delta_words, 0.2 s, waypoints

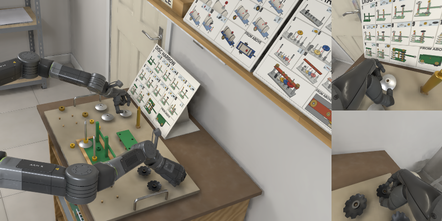R 137 1107 1163, 13 91 40, 95 -1 -30, 24, tips 15 19 124, 15 74 126, 6 43 74, -10 40 66, -22 39 60. L -87 1105 1594, 39 90 -16, -38 0 -93, 34, tips 15 -13 110, 15 -80 111, 6 -44 74, -10 -40 66, -21 -39 59. Base. Camera 1157, 5 56 82, 100 -9 0

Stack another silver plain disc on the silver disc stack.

R right 0 tipaway 0 close 5t500504500i500498499m500500500r500500500l500500500 L right 0t500500500i500500500m500500500r500500499l500500500 B500500500
